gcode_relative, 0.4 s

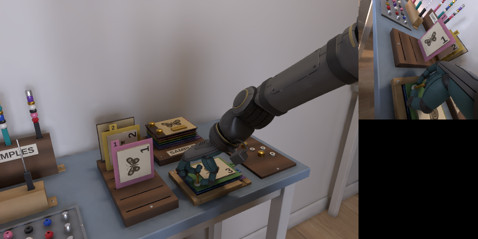R 445 -32 26, 0 0 -100, 82 58 0, 9, tips 15 24 90, 15 54 91, 6 37 61. Base. Camera 48 268 399, 77 -50 -40, -55 -84 -2

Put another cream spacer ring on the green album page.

G91 G1 X0.3 Y-3.3 Z23.2 A0.0 B0.0 C0.0 S13.1
M100 (thumb) -1.0 -2.8 0.0
M100 (index) -0.9 3.3 0.1
